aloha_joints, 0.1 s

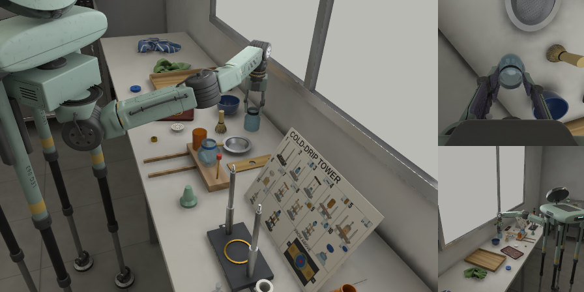R joints -34 104 -98 52 -74 92 -19, 558 580 107, 0 0 -100, -97 -25 0, 45. Torso joints 611. Base. Camera 903 -628 785, -31 76 -57, 92 40 4
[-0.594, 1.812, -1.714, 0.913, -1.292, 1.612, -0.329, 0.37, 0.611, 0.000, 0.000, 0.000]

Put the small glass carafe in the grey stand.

[-0.517, 1.873, -1.680, 0.994, -1.257, 1.651, -0.274, 0.34, 0.611, 0.000, 0.000, 0.000]
